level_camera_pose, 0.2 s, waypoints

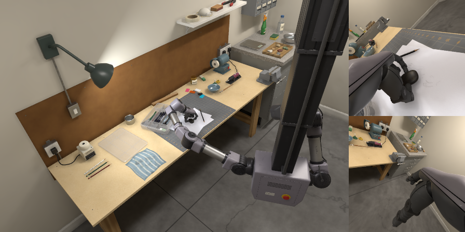R 761 924 1413, 0 100 0, 27 0 96, 96, tips 15 -12 123, 26 105 124, 5 106 125, -16 106 122, -40 102 103. L 38 1287 1521, -1 100 0, -86 0 -51, 17, tips 15 -24 108, 23 -67 110, 5 -45 63, -12 -43 56, -28 -40 51. Base. Camera 1293, -4 63 78, 100 7 0
R690731603500600500527500596096t500500500i500500500m500500500r500500500l500500500 L510822630499600500414500449017t500500500i500500500m500500500r500500500l500500500 B500500500

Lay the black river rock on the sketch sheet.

L510822630499600500414500449018t500501500i500499501l500501501
